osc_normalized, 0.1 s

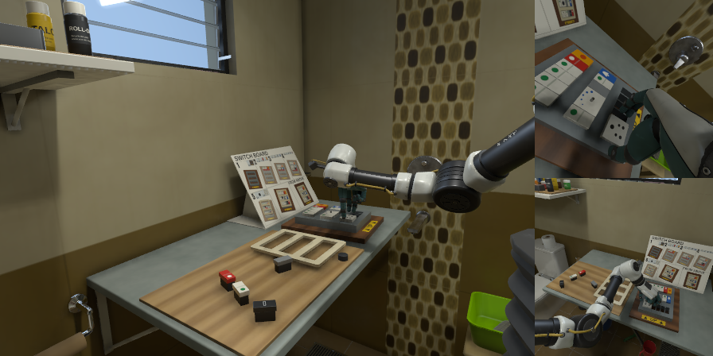R 400 -660 77, 0 -2 -100, -30 -95 1, 58, tips 15 10 124, 23 83 126, 7 84 125, -10 41 63, -22 40 58. Base. Camera 367 400 393, 28 -94 -18, -96 -28 -4

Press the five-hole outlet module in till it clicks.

[0.020, 0.064, 0.005, 0.006, 0.004, 0.001, -0.20, 0.000, 0.000, 0.000, 0.000, 0.000, 0.000, 0.000, 0.000, 0.000, 0.000, 0.000, 0.000, 0.000, 0.000, 0.000, 0.000, 0.000, 0.000]
